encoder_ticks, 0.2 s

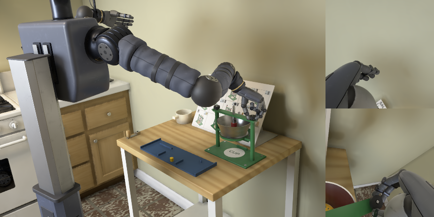R joints 15 64 -23 101 28 -82 81, 493 -515 207, 0 0 -100, 52 -86 0, 16, tips 11 31 124, 26 63 126, 6 61 124, -10 40 57, -22 41 52. L joints 56 38 -27 139 32 -91 133, 516 115 610, 59 -79 -19, -77 -62 16, 96, tips 15 12 123, 21 -106 124, 4 -106 125, -13 -107 122, -28 -104 102. Torso joints 917. Base. Camera -669 -989 693, 74 59 -33, 60 -79 -8
2222,2778,1784,3192,2364,1115,2973,16,11,31,124,26,63,126,6,61,124,-10,40,57,-22,41,52,2689,2475,1737,3625,2413,1017,3566,96,15,12,123,21,-106,124,4,-106,125,-13,-107,122,-28,-104,102,917,0,0,2048

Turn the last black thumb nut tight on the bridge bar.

2268,2723,1775,3166,2322,1007,3046,1,27,60,112,21,45,120,5,49,119,-11,41,56,-22,42,51,2687,2476,1738,3623,2414,1020,3565,96,15,12,123,21,-106,124,4,-106,125,-13,-107,122,-28,-104,102,917,0,0,2048
